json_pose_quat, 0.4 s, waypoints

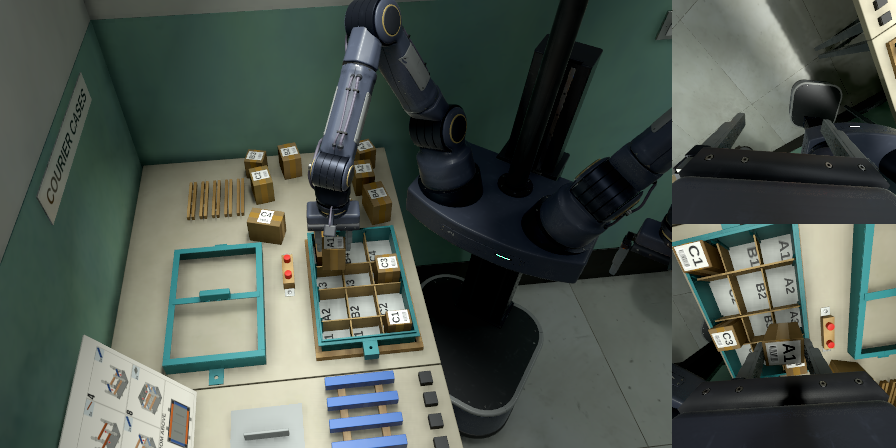R 427 -263 166, -1 0 -100, 57 -82 0, 53. L 288 332 311, 0 0 -100, 0 -100 0, 110. Base. Camera 1108 196 1135, -56 -37 -74, -55 84 0
{"right": {"position": [0.427, -0.263, 0.166], "rotation": [0.002, -0.955, -0.298, 0.003], "gripper": 0.053}, "left": {"position": [0.288, 0.332, 0.311], "rotation": [0.001, -1.000, 0.000, 0.001], "gripper": 0.110}, "base": [0.000, 0.000, 0.000]}

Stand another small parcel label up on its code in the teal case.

{"right": {"position": [0.546, -0.177, 0.148], "rotation": [0.004, -0.941, -0.337, 0.002], "gripper": 0.049}, "left": {"position": [0.289, 0.333, 0.311]}}
